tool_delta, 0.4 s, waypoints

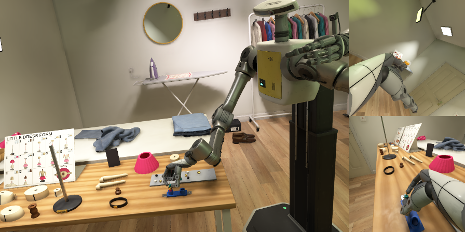R -111 692 1119, -36 82 -45, -78 0 63, 7, tips 17 34 122, 18 68 124, 7 47 75, -11 44 68. L 326 102 761, -99 11 -1, 0 9 100, 104, tips 9 10 133, 25 -112 135, 6 -113 135, -11 -113 131. Base. Camera 1481, -4 30 95, 99 13 0

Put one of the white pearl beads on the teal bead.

R479502462500500500501t499500500i500500500m500500504r500499503 L500500500500500500500 B500500500
